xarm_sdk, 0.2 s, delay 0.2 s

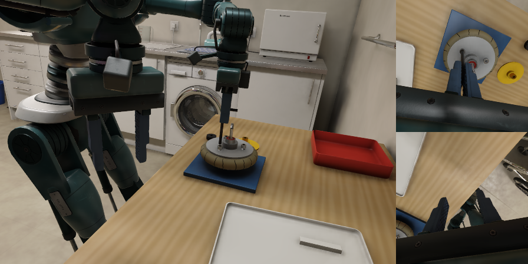R 307 -410 182, 0 0 -100, -77 -64 1, 49. L 431 -105 153, -1 0 -100, 1 100 0, 5. Base. Camera 463 -737 371, -14 91 -38, 98 17 6
right.set_servo_cartesian([306.9, -410.3, 182.4, 179.7, 0.0, -50.5])
right.set_gripper_position(376)
left.set_servo_cartesian([431.4, -105.3, 153.0, -179.8, -0.6, 179.4])
left.set_gripper_position(41)
base.move(0.0, 0.0, 0.0)

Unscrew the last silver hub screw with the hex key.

left.set_servo_cartesian([430.4, -107.5, 152.7, -179.4, -0.1, 125.6])
left.set_gripper_position(0)
base.move(0.1, 0.0, 0.0)
